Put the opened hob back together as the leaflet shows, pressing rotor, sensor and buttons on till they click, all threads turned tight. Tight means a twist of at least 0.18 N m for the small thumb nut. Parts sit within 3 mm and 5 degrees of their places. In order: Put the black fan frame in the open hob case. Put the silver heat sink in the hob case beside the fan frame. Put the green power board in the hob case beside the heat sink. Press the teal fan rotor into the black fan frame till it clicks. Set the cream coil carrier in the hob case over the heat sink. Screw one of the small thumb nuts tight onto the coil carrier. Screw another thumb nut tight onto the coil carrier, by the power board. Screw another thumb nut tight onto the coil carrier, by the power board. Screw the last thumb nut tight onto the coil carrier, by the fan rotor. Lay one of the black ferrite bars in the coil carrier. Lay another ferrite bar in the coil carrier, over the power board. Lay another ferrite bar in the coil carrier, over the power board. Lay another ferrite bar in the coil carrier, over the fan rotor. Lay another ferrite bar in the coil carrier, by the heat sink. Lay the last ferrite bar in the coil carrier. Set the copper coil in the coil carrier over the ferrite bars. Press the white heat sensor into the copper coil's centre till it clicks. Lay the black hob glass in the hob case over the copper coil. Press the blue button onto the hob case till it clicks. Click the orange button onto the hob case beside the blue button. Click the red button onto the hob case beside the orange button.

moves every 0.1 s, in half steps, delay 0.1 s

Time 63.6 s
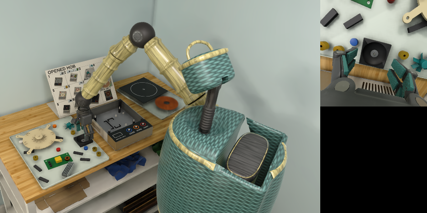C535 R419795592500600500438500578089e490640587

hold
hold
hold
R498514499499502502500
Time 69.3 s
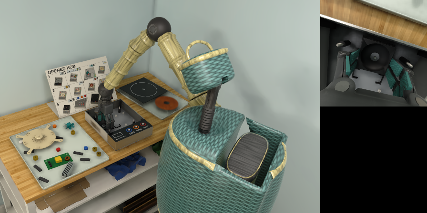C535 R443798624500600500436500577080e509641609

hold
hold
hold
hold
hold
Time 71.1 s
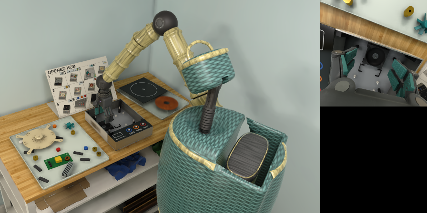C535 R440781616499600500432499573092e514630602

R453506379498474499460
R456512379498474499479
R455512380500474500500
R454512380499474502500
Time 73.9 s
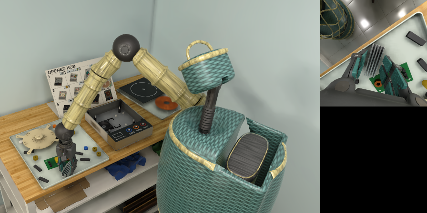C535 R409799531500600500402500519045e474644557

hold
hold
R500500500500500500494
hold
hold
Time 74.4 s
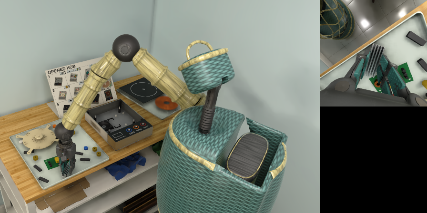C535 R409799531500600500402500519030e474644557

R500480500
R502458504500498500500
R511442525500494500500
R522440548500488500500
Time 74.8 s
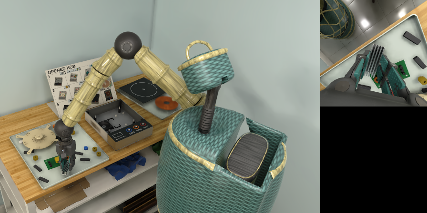C535 R409795531500600500402500518030e476642558

R535456577497480500500
R544474600498476499500
R549484609500474500500
R552486609500474500500
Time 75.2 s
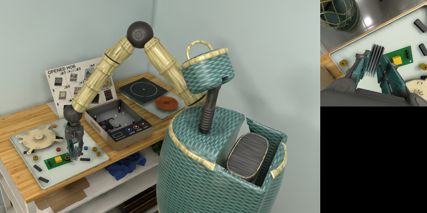C535 R416785547500600500400500505030e487635573

R550484608501474498500
R549484609501472498500
R549486607500472500500
R550486608500474500500e577508589
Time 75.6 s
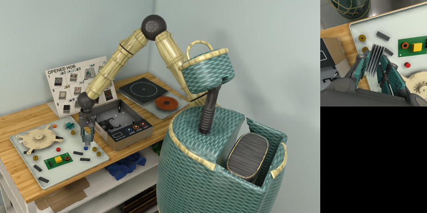C535 R428782575500600499402500481030e502633594

R550484608501474498500e581510584
R549484609501474498500e583512578
R547486608500474500500e583516573
R549486607500474500500e585518569
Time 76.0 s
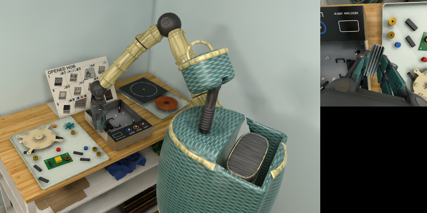C535 R439778599500600500408500462030e520636613

R549484607503474500500e585520564
R547486605503474500500e584524558
R544494600500474500500e575528550
R539508588500478500500e557530541
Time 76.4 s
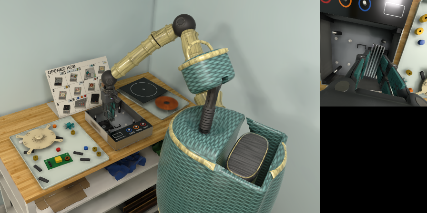C535 R450776623500600500417500444030e540640628

R524534555501486498500e521532528
R511556525
R500556506503498500500
R500540500
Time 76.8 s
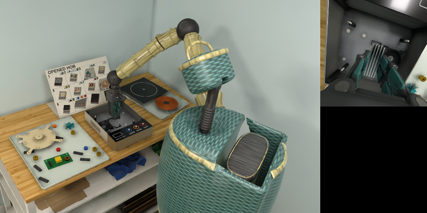C535 R455785634501600500423500437030e546648635

R501524498
R501516498
R498508499
hold
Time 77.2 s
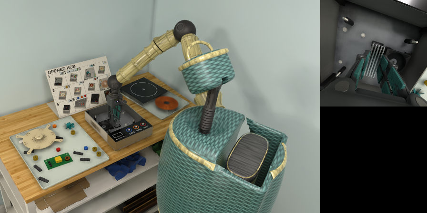C535 R455790634500600500423500436030e543650636

R500498497
hold
hold
hold
R501510498
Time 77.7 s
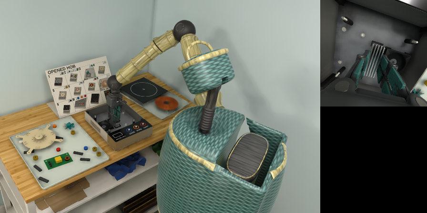C535 R455790634500600500423500436030e542651636

R501520498
R501522498
R501518498
R501516498
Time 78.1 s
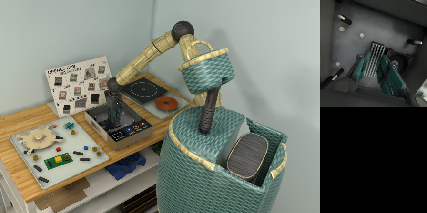C535 R455794634500600500423500437030e540652636

R500512500
R500506500
hold
hold
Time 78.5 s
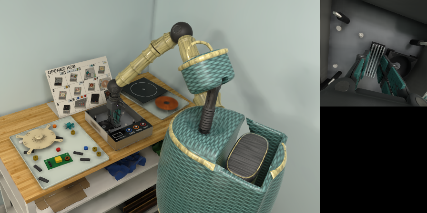C535 R455797634500600500423500436030e539653636

hold
hold
R500500497500500500512
hold
hold
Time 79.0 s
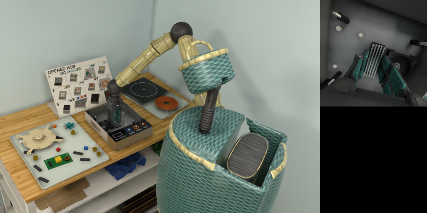C535 R455797633500600500423500436042e539653636

R500498500
hold
R500500500
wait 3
R500478500
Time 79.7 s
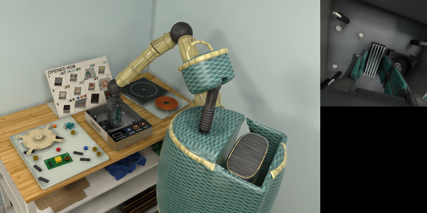C535 R455797634500600500423500436042e539653636

R498456496500502500500
R490434484500508500500e522468490
R476424467500518500500
R454440440500532500500
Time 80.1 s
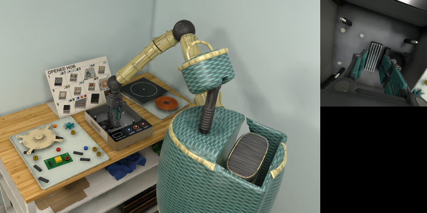C535 R454789632500600500421500439042e542649635

R438468416498546499504
R428492402498554499500
R428506400500554500500
R429512401500554500500
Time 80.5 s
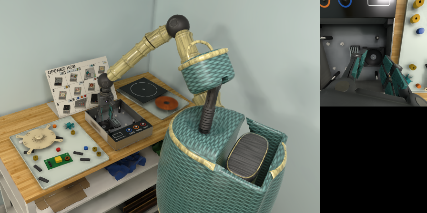C535 R444780619500600500408500462046e529640623

R428512402500554500500
R426512401500556500500
R426512401500556500500
R428510402500554500500e421502410
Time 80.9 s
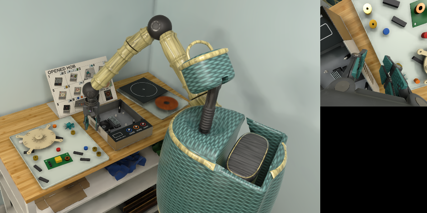C535 R426783594500600500400500508046e506637603

R429510401500554503500e426506408
R429512404500554503500
R428512402500554500500
R429514404500554500500
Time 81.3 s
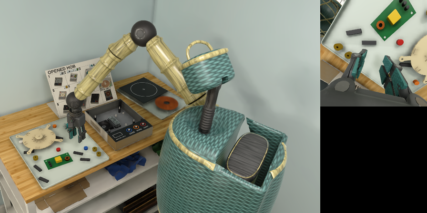C535 R410786572500600500412500548046e489638582

R433514406499552502500
R445514422500542503500
R457516443502532501500
R476518467500520500500
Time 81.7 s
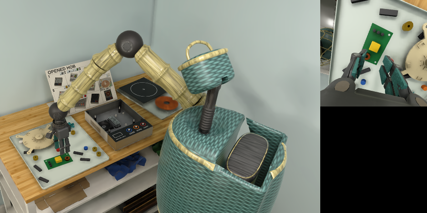C535 R396789552500600500437500577046e476643561

R490520487499508502500
R498512499
hold
hold
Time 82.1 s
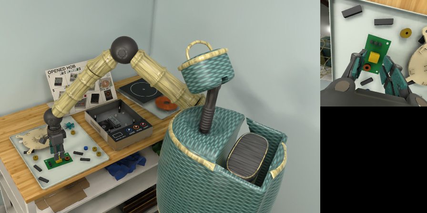C535 R392793547500600500444500583046e473646556

hold
R500500500
hold
R500500500
hold
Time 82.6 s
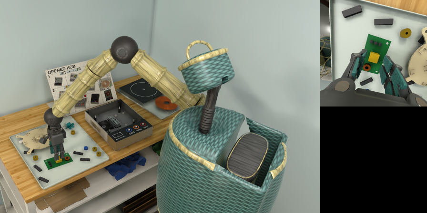C535 R392793547499600500444500583046e473646556

R500502500
R500518503
R500534503501502498500
R499538502
R498532499
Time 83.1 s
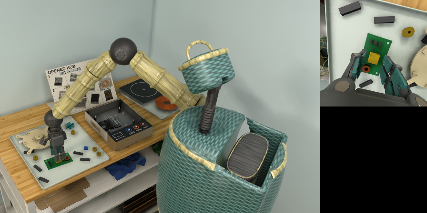C535 R392797548500600500444500583046e471649556

R501518498
hold
hold
R500500500500500500479
